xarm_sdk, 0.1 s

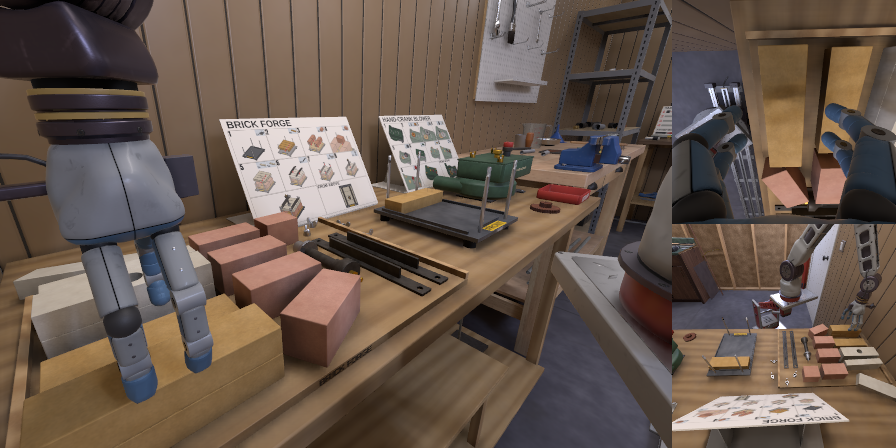R 712 136 933, 0 0 -100, 86 -51 0, 91, tips 18 -54 147, 18 54 147, -18 54 147, -18 -54 147. Base. Camera 501 288 1096, 30 -89 -34, -95 -32 -1
arm.set_servo_cartesian([712.1, 135.6, 932.5, -179.9, 0.3, 59.6])
arm.set_gripper_position(617)
arm.move_thumb(18.4, -53.8, 146.7)
arm.move_index(18.4, 53.6, 146.6)
arm.move_middle(-18.4, 53.6, 146.6)
arm.move_ring(-18.4, -53.7, 146.7)
base.move(0.0, 0.0, 0.0)

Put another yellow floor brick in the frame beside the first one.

arm.set_servo_cartesian([710.4, 132.5, 925.5, -179.9, 0.3, 59.6])
arm.set_gripper_position(586)
arm.move_thumb(18.4, -48.8, 146.7)
arm.move_index(18.4, 51.6, 146.6)
arm.move_middle(-18.4, 51.6, 146.6)
arm.move_ring(-18.4, -51.7, 146.7)
